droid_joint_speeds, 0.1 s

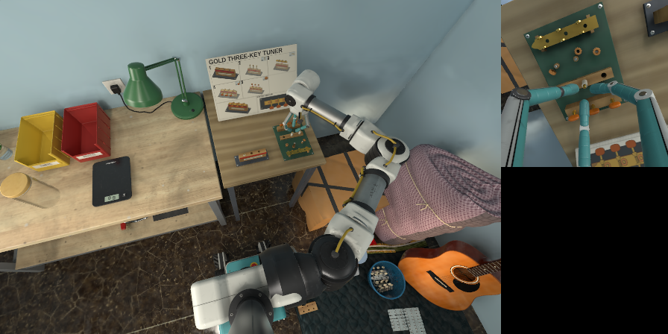R joints 77 55 -81 92 82 -88 -4, 611 -373 75, 0 0 -100, 76 65 0, 19, tips 0 -16 200, 14 8 199, -14 8 199. Torso joints 428. Base. Camera 42 -25 1050, 40 -10 -91, -24 -97 0

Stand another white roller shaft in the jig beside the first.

[-0.09, -0.03, -0.05, -0.05, -0.06, 0.12, -0.01, 0.89, 0.000, 0.000, 0.000, 0.000, 0.000, 0.000, 0.000, 0.000, 0.000, 0.000, 0.000, 0.000, 0.00]
